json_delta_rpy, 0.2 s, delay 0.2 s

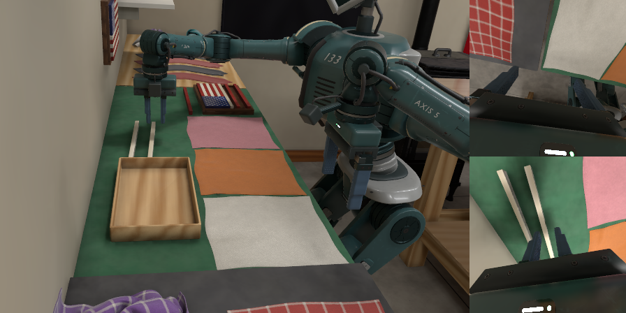R 526 -139 72, -1 0 -100, -100 4 1, 28. L 219 420 172, 0 0 -100, 0 -100 0, 110. Base. Camera 538 1061 535, -18 -89 -43, -98 16 8

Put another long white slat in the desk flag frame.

{"right": {"position": {"x": 0.9, "y": 1.0, "z": -18.3}}}
